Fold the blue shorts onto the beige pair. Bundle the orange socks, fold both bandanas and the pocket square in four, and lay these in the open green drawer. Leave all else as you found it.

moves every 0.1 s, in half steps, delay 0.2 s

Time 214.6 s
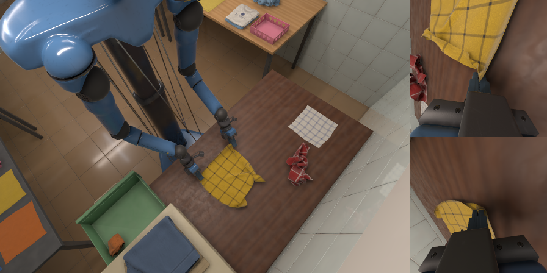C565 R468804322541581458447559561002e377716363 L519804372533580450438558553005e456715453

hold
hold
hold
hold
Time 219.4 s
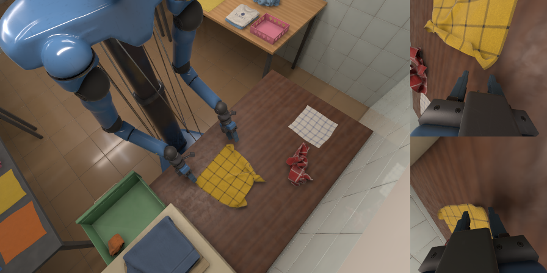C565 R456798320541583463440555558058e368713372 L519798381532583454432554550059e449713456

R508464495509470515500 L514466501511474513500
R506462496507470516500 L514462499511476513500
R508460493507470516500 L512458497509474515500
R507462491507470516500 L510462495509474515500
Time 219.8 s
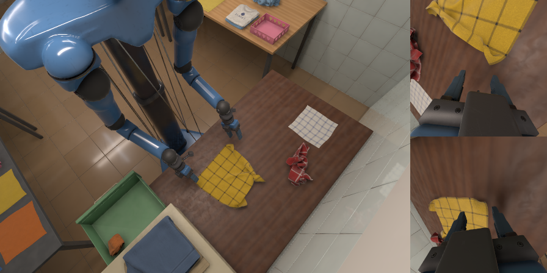C565 R458791319538590478423544546060e372714374 L522791381531589467419543539059e452714455

R507472491503470514500 L510470493507480512500
R508480493499470510500 L507480491503482510500
R510484493495470508500 L507484489501484510500
R509484491493468509500 L507484489501484510500
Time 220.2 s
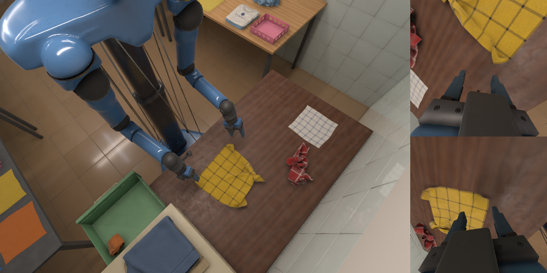C565 R459783318532594489410534527060e378716372 L524784380527594477409532526059e456715452

R511484489493468509500 L507484487501484508500
R515484487495468508500 L509486485499484508500
R517486485495468508500 L513484481499484508500
R519486485495470508500 L515484479501484510500
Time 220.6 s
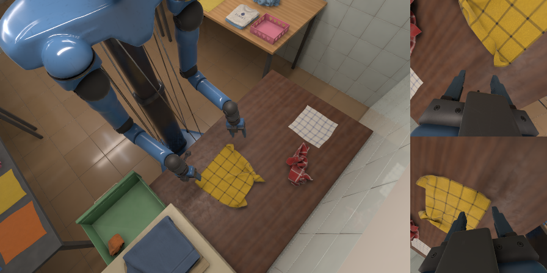C565 R462780316528595491404529503060e383717368 L526780378523595480405526515059e460717448

R521484484493470509500 L514484477501484510500
R523484482493468509500 L514484477501484508500
R525484482495468508500 L516484477501484508500
R525484480494468506500 L518484475501484508500
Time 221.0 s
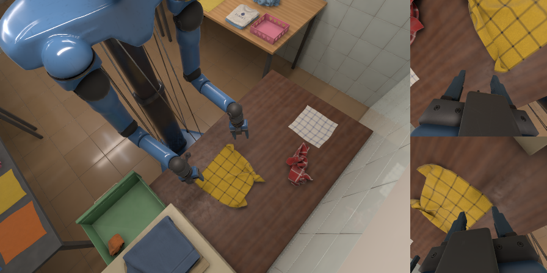C565 R466776312524597493405522479060e389718363 L529777373518597483402519502059e465718442

R527484480494468506500 L518484471499484510500
R527484478493468509500 L518484471499484510500
R529484478493468509500 L520484471501484508500
R531484478495470508500 L522484468501484508500
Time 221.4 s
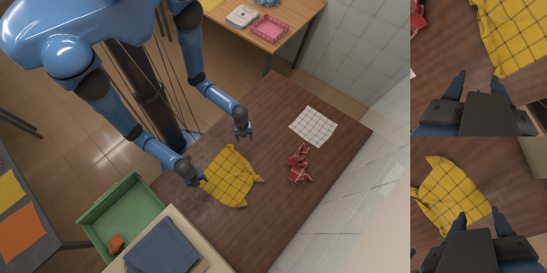C565 R472773308520598494412515455060e397719358 L533773367514598484401512490059e472719434

R532484476495470508500 L522482466501484508500
R532482476492468507500 L520482467501484510500
R532482476492468507500 L520482465501484510500
R532484476495470508500 L522482466499484508500
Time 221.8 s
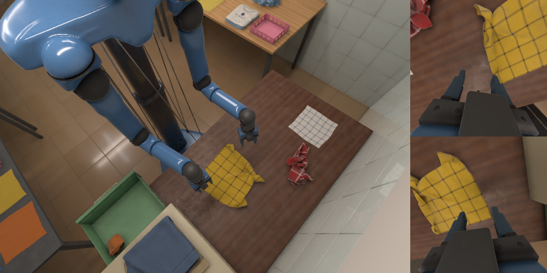C565 R479770302515599493425507435060e405718352 L538770360509599486403506478059e480718426

R527486480496476506500 L518486473498488506500
R517490485496482504500 L513492481500492504500
R507494491 L505494490500496502500
hold
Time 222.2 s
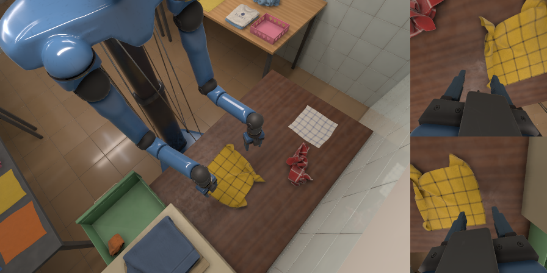C565 R485767298512599493440501420060e413716347 L542767353505599487405501468059e486716419

R498498502500500500500 L498498500500500500500
hold
hold
hold
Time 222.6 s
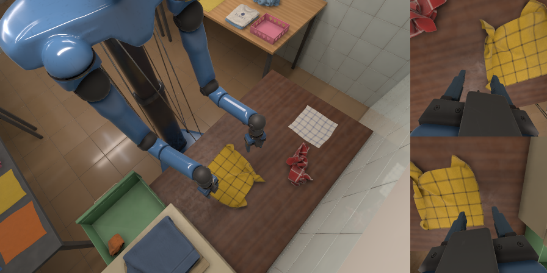C565 R485766297511599492442500419060e413716346 L542766352505599487406500467059e486716419

R500504500 L500504500
R500516500e500516500 L500516502e500516500
R500532500e500534500 L500532502e500534500
R500546500e500544500 L500544500e500544500
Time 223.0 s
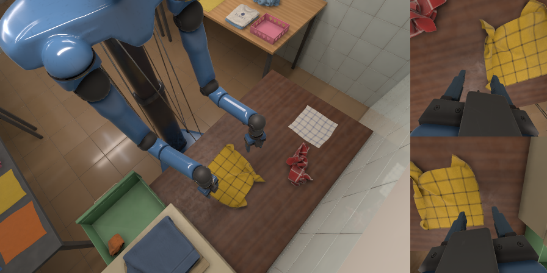C565 R485767297511599492442500419060e413717346 L542767352505599487406500467059e486717419

R500552500e498544500 L500552500e500544500
R500550500e498542500 L500552500e500542500
R500542500e500540500 L500542500e500540500
R500538500e500540500 L500536500e500540500
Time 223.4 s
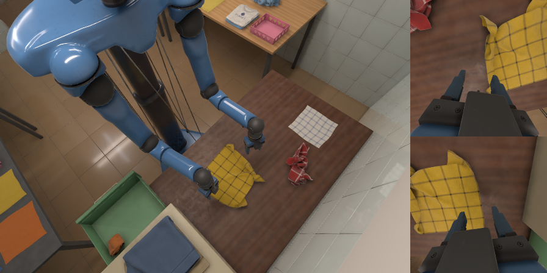C565 R485777297511599492442500419060e413727347 L542777353504599487406500467059e486727419

R500534500e500540500 L500534500e500540500
R500524500e500538500 L498524500e500538500
L500508500
hold
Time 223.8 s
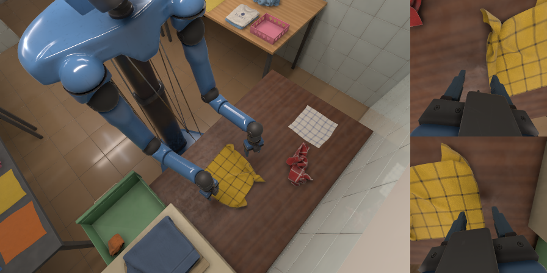C565 R485786297511599492442500419060e413735346 L542786352505599487406500467059e486736419

hold
hold
R512500495498498498500 L505500490498500500500
R529498488 L512500477
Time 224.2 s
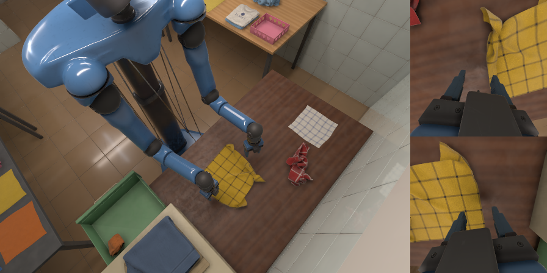C565 R486786297511599492442500419060e413736346 L542786352505599487406500467059e486736419

R549496479498496496500 L522498464496500498500
R560496474498496494500 L529496454
R564496471496496494500 L531496450494500498500
R564494473496494494500 L530494448494500498500
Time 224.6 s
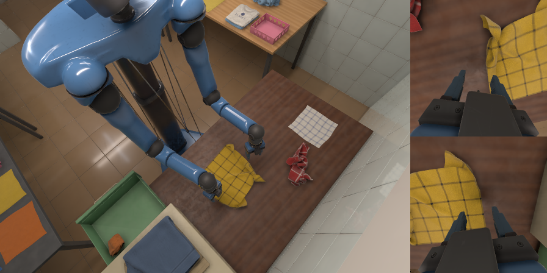C565 R493785294514599491444500417060e420733342 L546786347505599485406500467059e491734414

R564494473495494492500 L531494450494498498500
R562494474495496492500 L529492450494498496500
R562494474495496492500 L529494450494500496500
R560494474496496494500 L529494452494500498500
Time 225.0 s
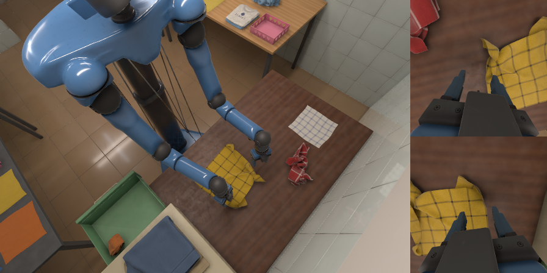C565 R507785287519598488447500415060e430729336 L553785335506598481406500466059e497730406

R550496476498496494500 L525496462496500498500
R537496483498496496500 L518498473
R518496493 L509498485498500498500
hold
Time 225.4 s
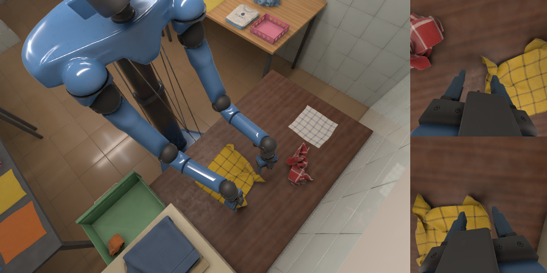C565 R520784282523596487449500414060e439723332 L558784326508597478406500466059e502726399

hold
hold
R500500500
hold
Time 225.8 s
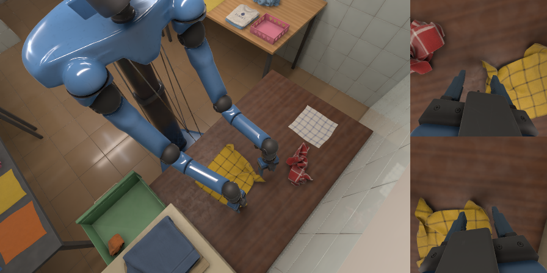C565 R521783282523596486450500414060e439723331 L559784325508597477406500466059e502726399

L500498500
R500498500
Re498514502 Le502512500
Re498522502 Le502520500
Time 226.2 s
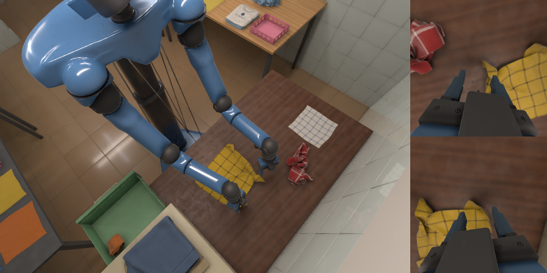C565 R521784281523596486450500414060e439723331 L559784325508597477406500466059e502726399

R498500500500500500500e498526502 L500498500e502524500
Re498526500 Le502524498
R500498500e500530500 L500498500e502528498
Re502534500 Le504532498
